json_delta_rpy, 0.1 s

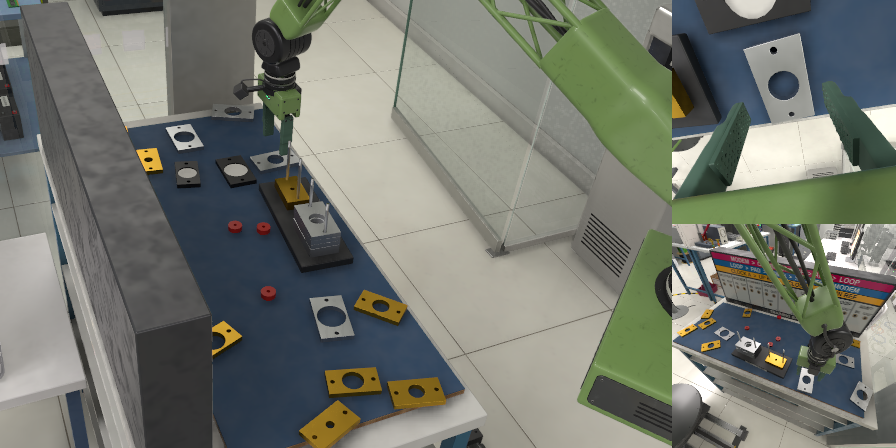R 940 -197 67, 0 0 -100, 86 -52 0, 72. Base. Camera 190 1020 973, 34 -71 -62, -86 -50 9

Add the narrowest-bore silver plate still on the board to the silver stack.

{"arm": {"position": {"x": -0.1, "y": -0.3, "z": -9.6}}}
